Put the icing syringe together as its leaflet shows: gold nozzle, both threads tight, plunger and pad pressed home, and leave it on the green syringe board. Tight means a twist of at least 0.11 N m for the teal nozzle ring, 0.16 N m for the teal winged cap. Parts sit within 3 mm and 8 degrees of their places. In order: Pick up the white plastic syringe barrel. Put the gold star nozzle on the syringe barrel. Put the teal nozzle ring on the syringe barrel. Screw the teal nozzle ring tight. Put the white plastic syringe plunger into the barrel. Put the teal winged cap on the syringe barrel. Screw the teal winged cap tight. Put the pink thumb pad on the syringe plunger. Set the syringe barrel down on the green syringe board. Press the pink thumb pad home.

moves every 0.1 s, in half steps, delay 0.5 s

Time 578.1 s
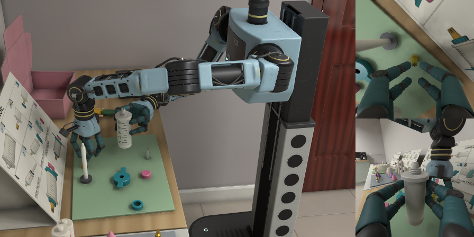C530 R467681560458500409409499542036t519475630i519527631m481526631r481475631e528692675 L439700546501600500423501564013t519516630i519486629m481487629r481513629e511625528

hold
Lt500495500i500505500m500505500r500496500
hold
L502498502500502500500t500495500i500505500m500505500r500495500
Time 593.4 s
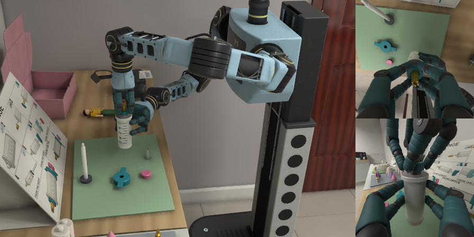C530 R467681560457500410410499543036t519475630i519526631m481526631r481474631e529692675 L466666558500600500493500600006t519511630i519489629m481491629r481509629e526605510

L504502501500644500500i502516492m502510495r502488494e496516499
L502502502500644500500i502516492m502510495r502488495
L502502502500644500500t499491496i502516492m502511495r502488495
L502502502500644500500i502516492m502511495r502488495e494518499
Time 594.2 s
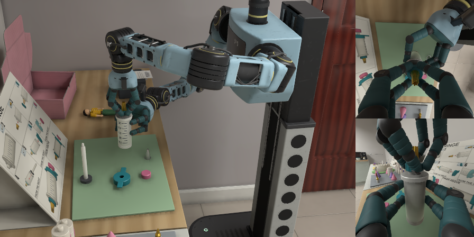C530 R467681559457500409409499543036t518474630i519526631m481526631r481474631e529692675 L466666558500600501599500510006t519511630i519489629m481491629r481509629e525609508

L504502501500644500500i502516492m502511495r502488495e496512501
L502502502500644500500i502516492m502511495r502488495
L504502501500644500500i502516492m502511495r502488494
L504502501500644500500i502516492m502511495r502488494e496512501
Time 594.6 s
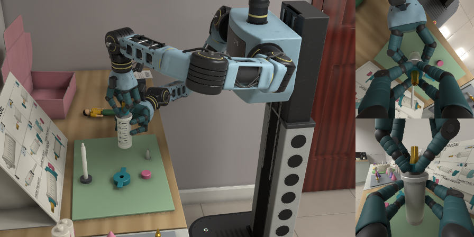C530 R467681559457500409409499542036t518474630i519526631m481526631r481474631e529692675 L466666558500600501568501427006t519511629i519489629m481491629r481509629e524612508

L504502501500644500500i502516492m502511495r502488494
L502502502500644500500i502516492m502511495r502488495
L502502502500644500500i502516492m502511495r502488495e498510500
L502502500500644500500i502516492m502511495r502488495
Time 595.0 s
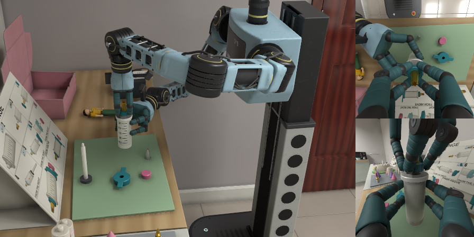C530 R467681559457500409409499542036t518474630i519526631m481526631r481474631e529692675 L466666558500600501492501400006t519511629i519489629m481491629r481509629e524614508

L504502499500644502500i502517492m502510496r502488495
L504502499500640502500i502517492m502510496r502488495e500508498
L504502501500620502500i502517492m502510496r502488495
L502502502500596500500t498491496i502516492m502510495r502488494
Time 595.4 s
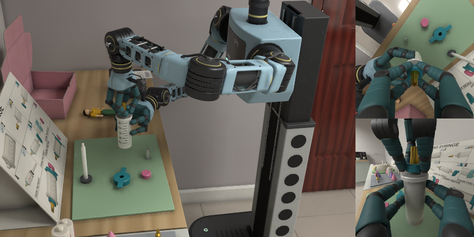C530 R467681559457500409409499543036t518474630i519526631m481526631r481474631e529692675 L466666558501600501422501438006t519511629i519489629m481491629r481509629e523616508

L502502502500560500500i502517492m502510495r502488494
Li502517492m502510495r502488494
Li502517492m502511495r502488495
Li502517492m502511496r502489495
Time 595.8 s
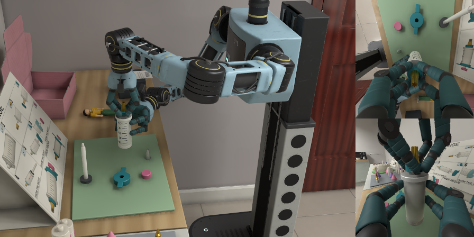C530 R467681559457500409409499543036t518474630i519526631m481526631r481474631e529692675 L466666558500600500400500505006t519511629i519489629m481491629r481509629e523617507

Li502517492m502511496r502489495
Li502517492m502511495r502489495
Lt500495498i501509496m501505497r501494497
Lt500499500i500499500m500500499r500499500
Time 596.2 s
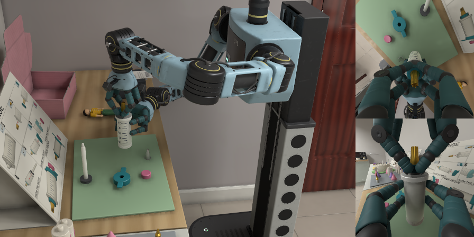C530 R467681559457500410410499543036t518474630i519526631m481526631r481474631e529692675 L466666558500600500411500546006t519511629i519489629m481491629r481509629e523618507

L502500502500488500500t500502500i500498500m500498500r500502500
L502500502500466500500t500504500i500496500m500496500r500504500
L502500502500432498500t499507501i500494501m500492501r500508501
L504500499500396498500t499509501i500491501m500489501r500511501e500492502
L502500500500368500500t500508501i500492502m500490502r500511502
L502498502498354500500t500503500i500496501m500495501r500506501
L502498502498350500500r500502501e499490504
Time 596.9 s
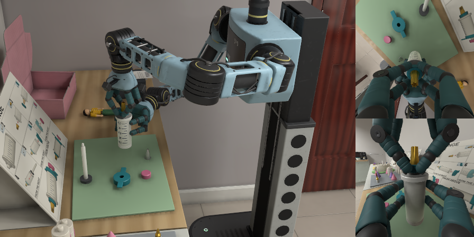C530 R467681559458500409409499542036t518474630i519526631m481526631r481474631e529692675 L466666558500600500411500545010t519513630i519487629m481489629r481510629e523618507

L502498502500348500500t500499500i500501500
L502498502500348500500e502486502
L502498502500348500500
L502498502500348498500
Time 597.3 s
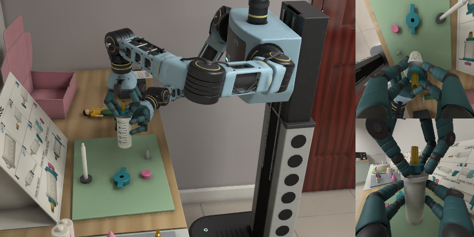C530 R467680559458500409409499542036t519474630i519526631m481526631r481474631e528692675 L466667558500600501401501486028t518522631i519478631m481479631r481521630e524617507

L502498502500348500500e501486504
L502498502500348500500
L502498502500348500500
L502496502500346500500e501488504
